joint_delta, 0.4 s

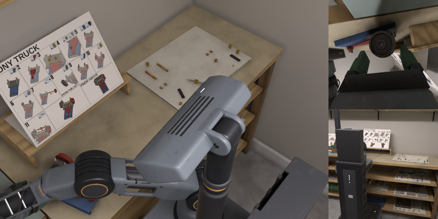R joints -49 59 63 -41 93 -40, 484 307 86, 21 -76 -61, 97 21 7, 78. Torso joints 505. Base. Camera -219 485 1186, 43 -49 -76, -75 -66 0

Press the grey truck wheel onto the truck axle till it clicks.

R529422572579403680482
